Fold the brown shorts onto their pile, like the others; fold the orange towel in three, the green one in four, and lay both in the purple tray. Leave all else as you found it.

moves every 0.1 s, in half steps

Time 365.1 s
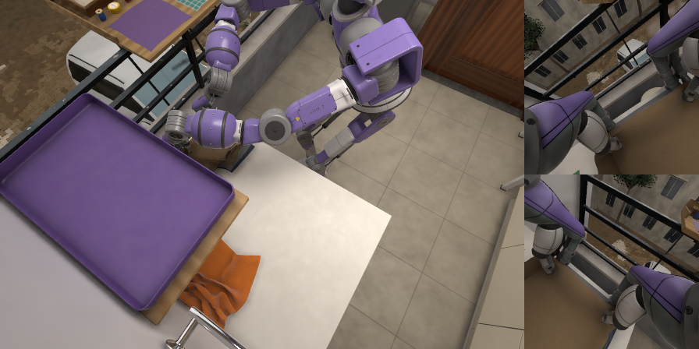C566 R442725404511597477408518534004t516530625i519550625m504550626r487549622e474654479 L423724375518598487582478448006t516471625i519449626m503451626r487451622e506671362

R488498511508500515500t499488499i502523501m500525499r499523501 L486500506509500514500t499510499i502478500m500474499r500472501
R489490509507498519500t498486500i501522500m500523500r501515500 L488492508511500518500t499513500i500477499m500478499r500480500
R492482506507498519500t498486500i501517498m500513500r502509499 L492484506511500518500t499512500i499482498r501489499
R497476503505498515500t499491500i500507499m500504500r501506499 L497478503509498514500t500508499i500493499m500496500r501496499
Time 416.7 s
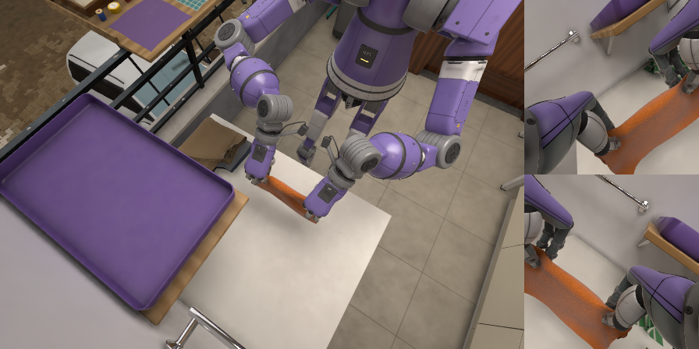C566 R498685327505600498453500412006t515529625i520550626m504549626r487547622e477645419 L531685305496600504564500577004t514468624i517449625m505449626r487453621e616666341

hold
hold
hold
hold
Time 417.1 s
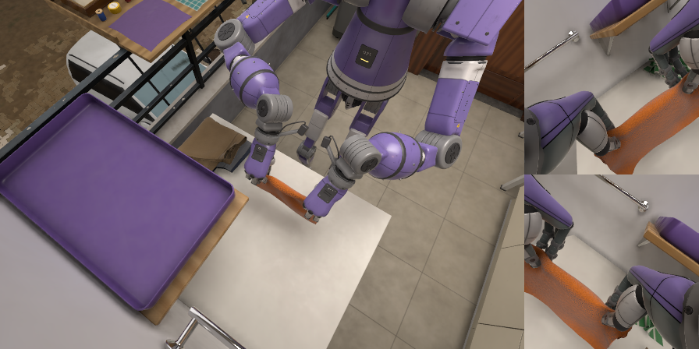C566 R498685327505600498453500412006t515529625i520550626m504549626r487547622e477645419 L531685305496600504564500577004t514468624i517449625m505449626r487453621e616666341

hold
hold
hold
hold
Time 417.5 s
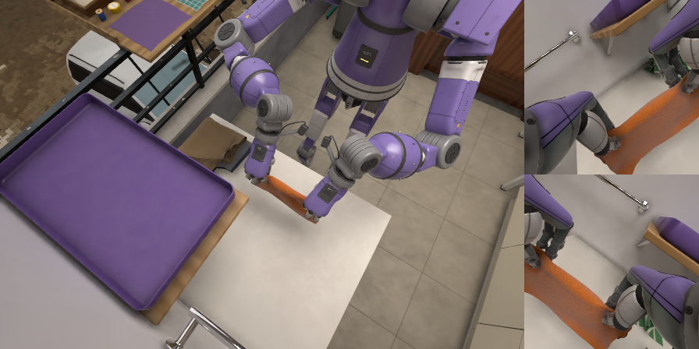C566 R498685327505600498453500412006t515529625i520550626m504549626r487547622e477645419 L531685305496600504564500577004t514468624i517449625m505449626r487453621e616666341

hold
hold
hold
hold
